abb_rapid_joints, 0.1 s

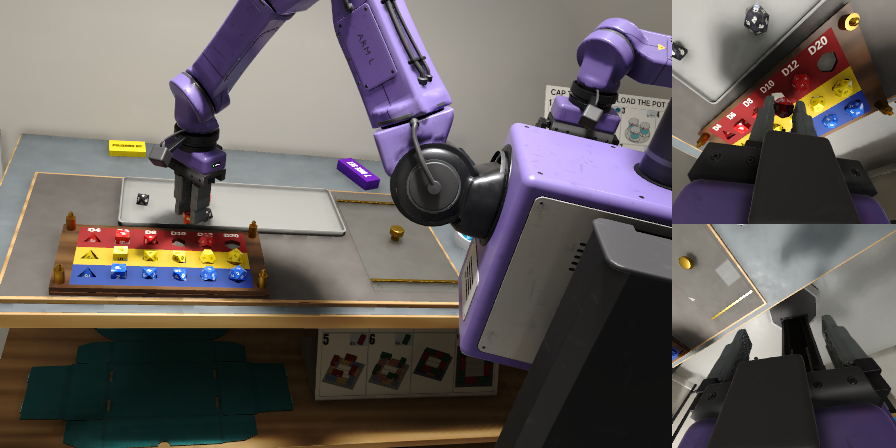R joints 120 19 86 108 86 105 -126, 357 19 1114, 0 0 -100, 0 -100 0, 94. L joints 163 31 -56 110 8 -40 -77, 268 598 937, 0 -1 -100, -48 -88 0, 26. Torso joints 769. Base. Camera -661 319 1519, 86 3 -50, 15 -97 19
T_ROB_R: MoveAbsJ [120.4,19.3,85.6,108.5,86.0,105.0,-125.9], vmax, fine, tool0;
T_ROB_R: g_MoveTo 94.0;
T_ROB_L: MoveAbsJ [162.6,30.9,-55.6,110.4,8.2,-40.4,-77.4], vmax, fine, tool0;
T_ROB_L: g_MoveTo 26.2;
Set_torso [769.5];
Set_base [0.0,0.0,0.0];

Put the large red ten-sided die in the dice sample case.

T_ROB_R: MoveAbsJ [120.4,19.3,85.6,108.4,86.0,105.0,-126.0], vmax, fine, tool0;
T_ROB_L: MoveAbsJ [160.8,34.1,-56.6,108.7,8.5,-38.0,-94.2], vmax, fine, tool0;
T_ROB_L: g_MoveTo 21.4;
